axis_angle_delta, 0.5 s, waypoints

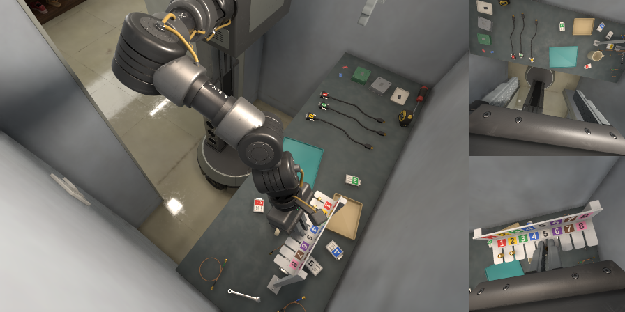R 611 -541 401, 50 1 -87, 3 -100 0, 7. L 456 -22 636, 0 0 -100, 0 -100 0, 110. Base. Camera 575 -757 1018, -30 39 -87, 79 61 0

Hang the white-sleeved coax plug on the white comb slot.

right position: 0.4 0.0 -0.4; rotation: 0.47 -0.88 -0.04 0.1; gripper: 2.2
left position: 0.0 0.0 0.0
base: 0.0 0.0 0.0
